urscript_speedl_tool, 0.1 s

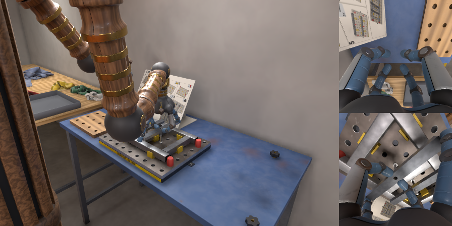R -36 501 952, 0 100 -1, -74 0 67, 22, tips 0 -21 162, 130 0 169, 0 21 162, -131 0 169. L -308 397 1415, 0 100 0, 5 0 -100, 42, tips 0 31 179, 31 0 179, 0 -30 179, -31 0 179. Base. Camera 1454, 0 39 92, 100 -1 0

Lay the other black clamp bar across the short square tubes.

speedl(in_tool([0.000, 0.000, 0.000, 0.00, 0.00, 0.00]), a=5) # right
rq_move(246) # right
set_thumb([0.000, 0.000, 0.000]) # right
set_index([0.000, 0.000, 0.000]) # right
set_middle([0.000, 0.000, 0.000]) # right
set_ring([0.000, 0.000, 0.000]) # right
speedl(in_tool([0.000, 0.000, 0.000, 0.00, 0.00, 0.00]), a=5) # left
rq_move(200) # left
set_thumb([0.000, 0.000, 0.000]) # left
set_index([0.000, 0.000, 0.000]) # left
set_middle([0.000, 0.000, 0.000]) # left
set_ring([0.000, 0.000, 0.000]) # left
set_base([0.000, 0.000, 0.00])
